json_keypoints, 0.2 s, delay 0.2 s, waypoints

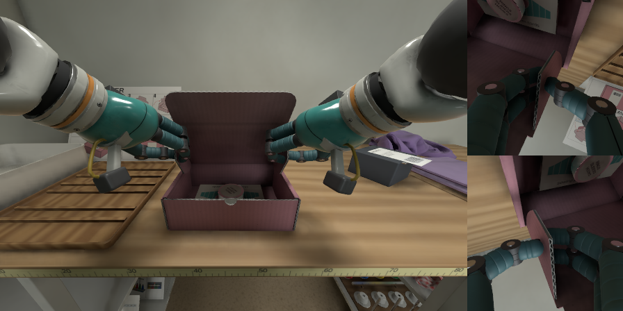R 481 -95 128, 73 29 -63, -14 95 28, 0, tips 0 -10 128, 12 6 131, -12 6 131. L 472 107 138, 74 -28 -61, 9 94 -32, 0, tips 0 7 144, 12 -7 147, -12 -7 147. Base. Head 0 22. Camera 200 0 242, 93 0 -37, 0 -100 0
{"right": {"points": [393.7, -129.4, 203.4, 482.1, -104.3, 125.6, 479.4, -85.3, 131.2], "thumb": [0.0, -10.2, 128.5], "index": [11.5, 6.4, 131.1], "middle": [-11.5, 6.3, 130.6]}, "left": {"points": [384.0, 140.9, 211.7, 473.4, 116.5, 134.8, 471.5, 97.7, 141.3], "thumb": [0.0, 6.6, 144.0], "index": [11.5, -6.7, 146.8], "middle": [-11.5, -7.1, 146.8]}, "base": [0.0, 0.0, 0.000], "head": [0.000, 0.384]}

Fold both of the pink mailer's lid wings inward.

{"right": {"points": [366.8, -145.0, 133.0, 469.5, -98.7, 90.3, 462.0, -80.8, 96.4], "thumb": [0.0, 3.5, 119.7], "index": [11.5, -5.1, 122.7], "middle": [-11.5, -7.6, 121.1]}, "left": {"points": [356.7, 160.7, 140.1, 460.9, 115.9, 99.6, 454.1, 98.4, 106.5], "thumb": [0.0, -17.0, 129.7], "index": [11.5, 14.5, 134.7], "middle": [-11.5, 14.1, 135.2]}, "base": [0.6, 0.5, 0.000]}
